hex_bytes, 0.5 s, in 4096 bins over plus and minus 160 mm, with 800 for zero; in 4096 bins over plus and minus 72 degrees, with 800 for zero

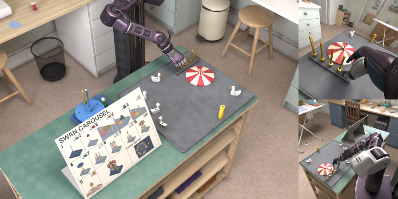R 170 1328 1481, 25 93 27, 73 0 -69, 17, tips 13 19 105, 13 60 105, 5 37 62, -8 34 56, -18 33 50. Base. Camera 2197, 0 74 68, 100 0 0

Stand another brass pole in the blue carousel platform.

7F17FC80D800800800CB9800800800800800800800800800800800800800800800800800800
